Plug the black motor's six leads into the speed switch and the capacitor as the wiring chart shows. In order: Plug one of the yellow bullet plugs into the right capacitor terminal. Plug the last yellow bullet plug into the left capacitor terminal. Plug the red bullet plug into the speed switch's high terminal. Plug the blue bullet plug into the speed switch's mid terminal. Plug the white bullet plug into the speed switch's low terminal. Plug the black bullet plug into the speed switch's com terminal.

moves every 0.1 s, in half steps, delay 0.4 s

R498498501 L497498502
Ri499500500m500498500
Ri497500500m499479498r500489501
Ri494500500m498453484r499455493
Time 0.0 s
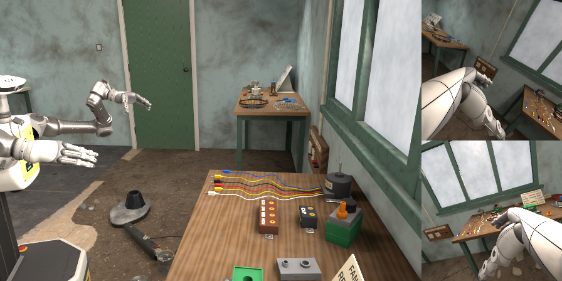C518 R398591480549558565586480453104t509490633i525612635m507613635r489613631e285615429 L411583637556549434423503437104t509510633i525388635m507387635r489387631e339626709

Ri493500499m500442458r499437468
Rm501459454r500447443
Rm502483468r500476450
Rm501496487r501495477
Rm500499493r502500493
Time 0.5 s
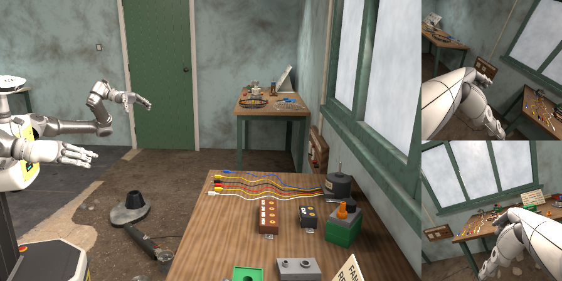C518 R398591480549558565586480453082t509490633i519612635m505564617r488567622e285615429 L411583637556549434423503437104t509510633i525388635m507387635r489387631e339626709

Rm500500495r501501497
hold
hold
R497496502t501504501i500492502
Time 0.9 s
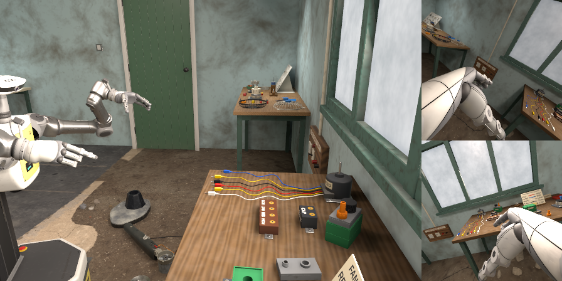C518 R398591480549558565586480453073t509490633i517612634m507547584r489543575e285615429 L411583637556549434423503437104t509510633i525388635m507387635r489387631e339626709

R497494502t501507501i499489502
Rt502510500i500487501
Rt502510500i500489500
Rt502510500i500490500
Rt502510500i500490500
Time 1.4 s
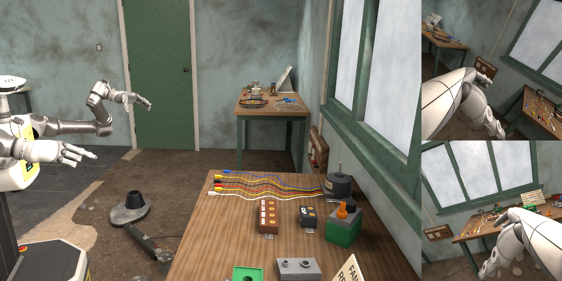C518 R398590480549558565586480453066t509494634i517605636m507547580r489544572e285615429 L411583637556549434423503437104t509510633i525388635m507387635r489387631e339626709

Rt502510500i500490500
Rt502511500i500489500
R497496502t502511500i500489500
R495494504t502510500i500489500
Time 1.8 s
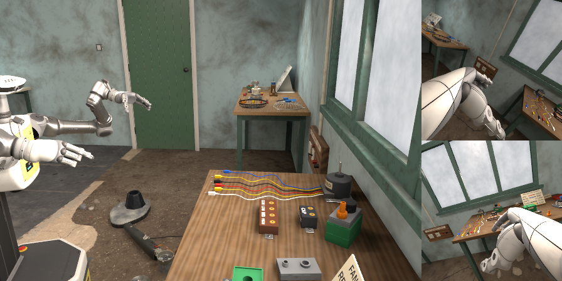C518 R398590480549558565586480453046t511507634i516591636m507547580r489544572e285614429 L411583637556549434423503437104t509510633i525388635m507387635r489387631e339626709

Rt501508500i500489500
Rt501507500i500494499
Rt501508500i500494499
Ri500498500
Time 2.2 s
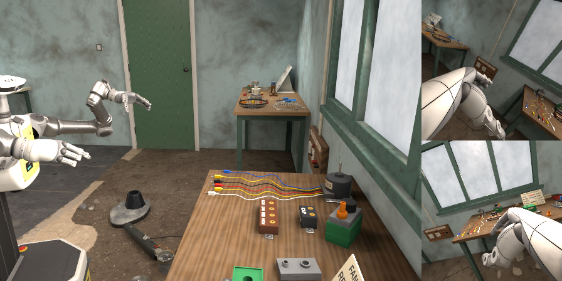C518 R398590481549558565586480453026t514520634i517577636m507547580r489544572e285614429 L411583637556549434423503437104t509510633i525388635m507387635r489387631e339626709

Rt500507498i501489497m500500498r500500498
Rt500499500i499500500m500501500r500499500
Rt500501501i499500501m500500501 L498498501
R497492500t500501501m500500501r500500501 L498494501
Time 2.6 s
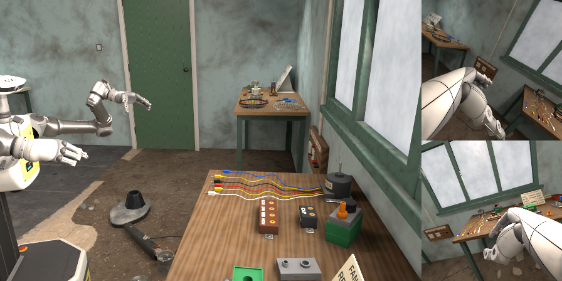C518 R398590481549558565586480453012t515530634i517569635m507547580r489544572e285614429 L411583637556549434423503437104t509510633i525388635m507387635r489387631e339626709

R497486500t500502500e500486500 L498486501e500490500
R497476502t502516496i503484495m500500498r500501498e500476500 L497478502e500480500
R497468502t500502500i500500499m499500500r500500499e500470500 L496470501e500472500
R497462502m500500501r500500501e503464500 L496462501e502466499
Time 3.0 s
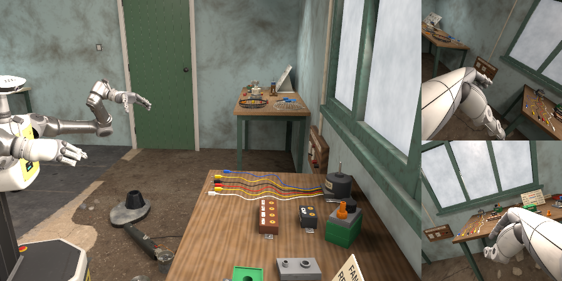C518 R398589481549558565586480453010t515531634i516568636m507547580r489543571e285614429 L411583637556549434423503437104t509510633i525388635m507387635r489387631e339626709

R498454501m500500501r500500501e504458499 L498454501e503458498
R498450501i499504501e504456499 L498450501e503456498
R497452502e503454500 L498452501e502456499
R497454502e500456500 L497456502e500458500
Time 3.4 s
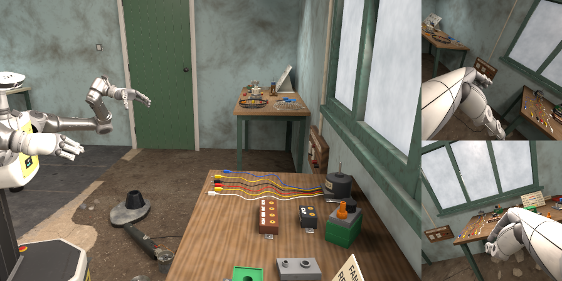C518 R398583481549558565586480453003t516536634i517564634m506547580r489544571e285608429 L411577637556549433423503437104t509510633i525388635m507387635r489387631e339620709

R497456502e500458500 L497458502e498460501
R498454501e503456500 L497456502e500458500
R498454501e502456499 L498454501e502458499
R497458502e500458500 L498458501e500460500
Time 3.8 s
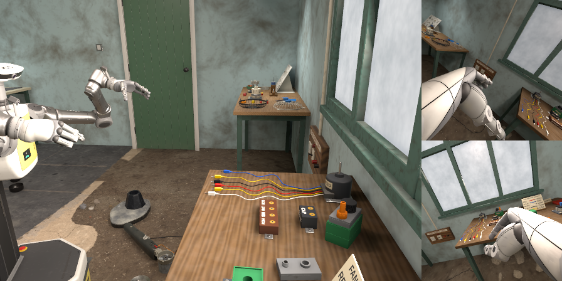C518 R398573481549558565586480453007t516534634i516568635m507547581r489544571e286598429 L411566637556549433423503437104t509510633i525388635m507387635r489387631e339610709

R497458502e500458500 L497458502e500462500
R497458502e500458500 L497460502e500462500
R498460501e502460499 L497462502e500464500
R498464501e502464499 L497464502e500468500
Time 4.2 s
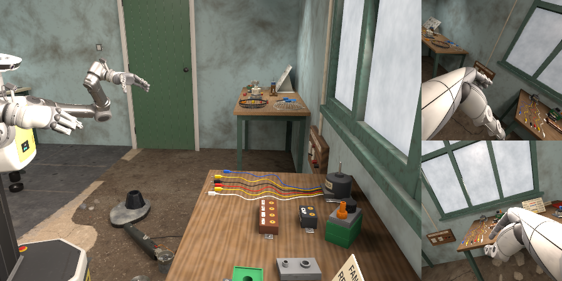C518 R398563481549558565586480453007t516534634i516568635m507547581r489544571e286589429 L411557637556549433423503437104t509510633i525388635m507387635r489387631e339600709

R497464502e503466500 L497464502e502466499
R496464501e503468500 L497466500e502468499
R496466501e500468500 L498468501e499470498
R498462501e500460500 L497462502e499464498
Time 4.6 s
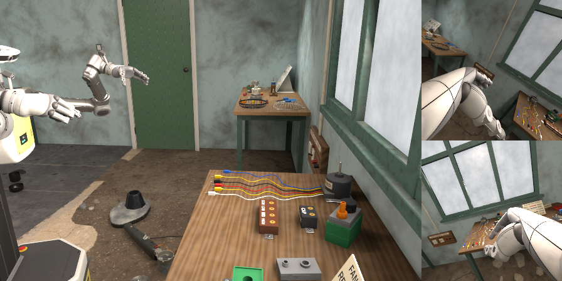C518 R398554481549558565586480453007t516534634i516568635m507547581r489544571e286580429 L411548637556549433423503437104t509510633i525388635m507387635r489387631e339592709

R497456502e502456499 L497456502e500460500
R497458502e503458500 L497458502e502462499
R497458502e503460500 L497460502e502462499
R498460501e503460500 L496462501e500464500
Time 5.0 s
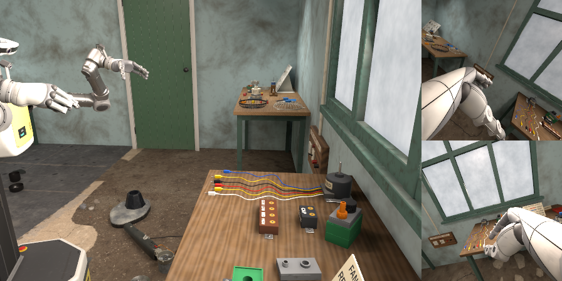C518 R398547481549558565586480453007t516534634i516568635m507547581r489544571e286573429 L411541637556549434423503437104t509510633i525388635m507387635r489387631e339584709

R497460502e502462499 L496462501e500464500
R497460502e503462500 L498460501e502464499
R497462502e500462500 L498462501e500464500
R498462501e500460500 L497462502e500464500
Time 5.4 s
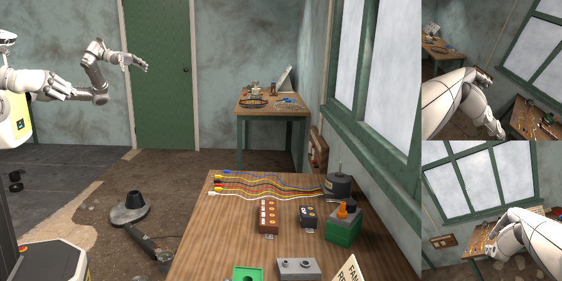C518 R398539481549558565586480453007t516534634i516568635m507547581r489544571e286564429 L411532637556549433423503437104t509510633i525388635m507387635r489387631e339576709

R497462502e502462499 L497462502e500466500
R497460502e503464500 L497462502e502466499
R496462501e503464500 L497462502e500466500
R496464501e500464500 L497464502e499466498
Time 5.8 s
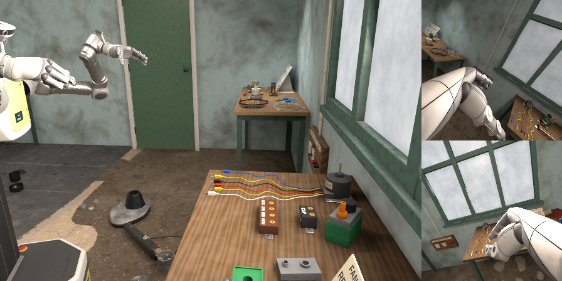C518 R398531481549558565586480453007t516534634i516568635m507547581r489544571e285556429 L411524637556549434423503437104t509510633i525388635m507387635r489387631e339567709

R497470502e496464501 L497470502e496470501
R497478502e497472500 L496480501e496480501
R497486502e500484500 L496488501
hold
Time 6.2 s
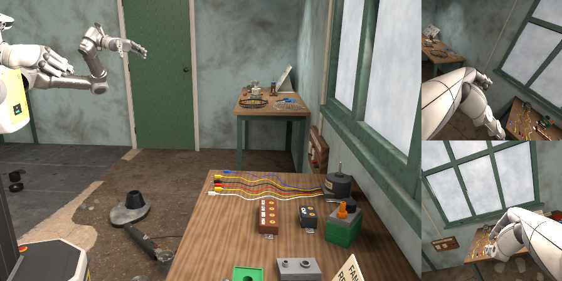C518 R398522481549558565586480453007t516534634i516568635m507547581r489544571e285548429 L411515637556549434423503437104t509510633i525388635m507387635r489387631e339559709

hold
hold
hold
hold
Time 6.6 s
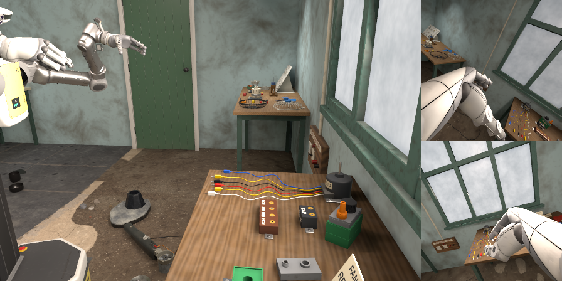C518 R398520481549558565586480453007t516534634i516568635m507547581r489544571e285544429 L411514637556549434423503437104t509510633i525388635m507387635r489387631e339556709

R497496502502500499500
R498498507509498498500
R498498514520496500500
R497496520531496502500
R496494525541494502500
R496490531551490502500 L497498502
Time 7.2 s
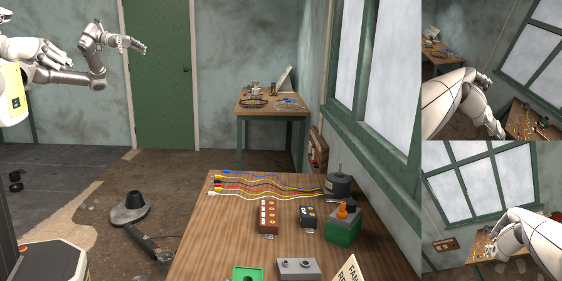C518 R398520481549557566586480453007t516534634i516568635m507547581r489544571e285545429 L411514637556549434423503437104t509510633i525388635m507387635r489387631e339556709

R497486532562488503500
R498482531575486506500
R503478530586484511500
R509474526595480514500
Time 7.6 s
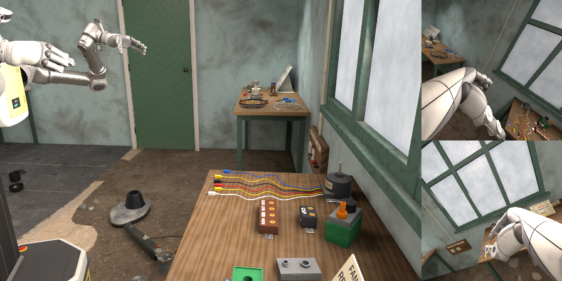C518 R398519486546537581588494453007t516534634i516568635m507547581r489544571e286552430 L411514637556549434423503437104t509510633i525388635m507387635r489387631e339556709

R516474521603476518500
R526478515611472524500e557592540
R538486511618466531500e563590548
R555498514623460540500e576590558
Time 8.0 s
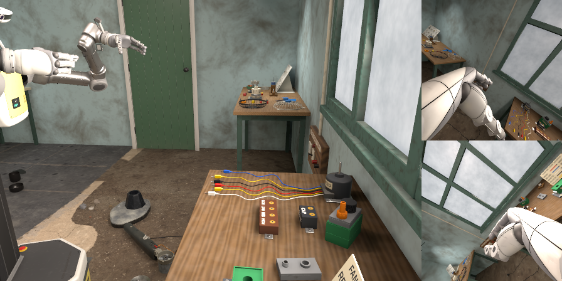C518 R398511493533478592592528473007t516534634i516568635m507547581r489544571e292568434 L411514637556549434423503437104t509510633i525388635m507387635r489387631e339556709

R576514525624452549500e590584570
R593530548623444558500e596572578
R604546572615438564500e595554576
R600556590598438567500
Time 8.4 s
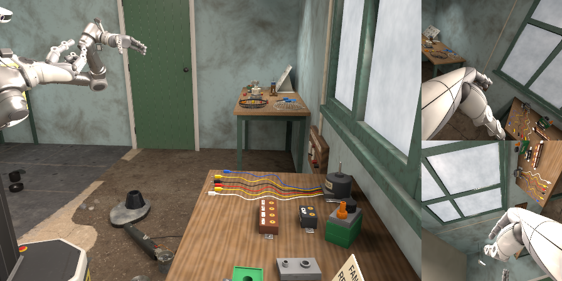C518 R405506494527423558584548524007t516534634i516568635m507547581r489544571e306588444 L411514637556549434423503437104t509510633i525388635m507387635r489387631e339556709

R589564596575444566500
R574568595556450565500
R561574594542454563500e546482508
R546580595532456563500e538478501
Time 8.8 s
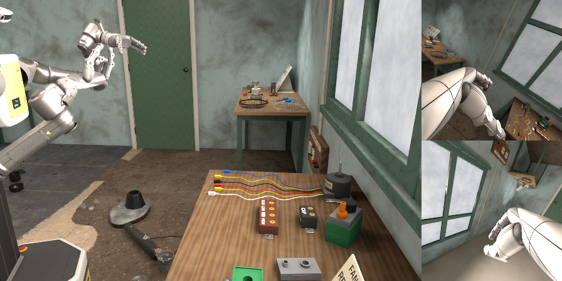C518 R428514503554416497539522589007t516534634i516568635m507547581r489544571e326601461 L411514637556549434423503437104t509510633i525388635m507387635r489387631e339556709

R533590600524456562500e535474496
R518596607518458564500e534470495
R506604611514460569500e536470498
R494612615511458574500e541468502
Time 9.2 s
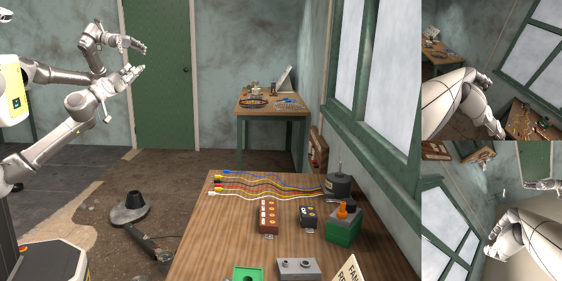C518 R446532525588454496500491600007t516534634i516568635m507547581r489544571e337600466 L411514637556549434423503437104t509510633i525388635m507387635r489387631e339556709

R482622619504458582500e552462506
R469628618496460591500e565456516
R457632612488464601500e576450528
R446620595478468604500e583444538
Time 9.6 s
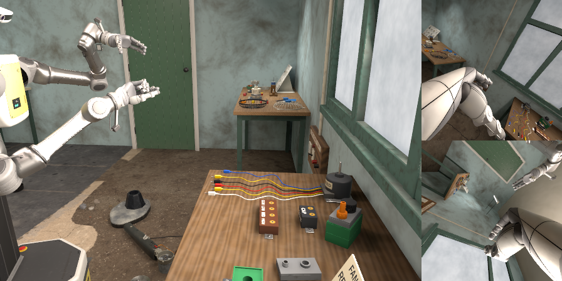C518 R451556550598500522479470593007t516534634i516568635m507547581r489544571e344596467 L411514637556549434423503437104t509510633i525388635m507387635r489387631e339556709

R439596568470474597500e581442542
R438570544468482587500e574444545
R442548523465486576500e566446545
R447528510464490565500e558448544
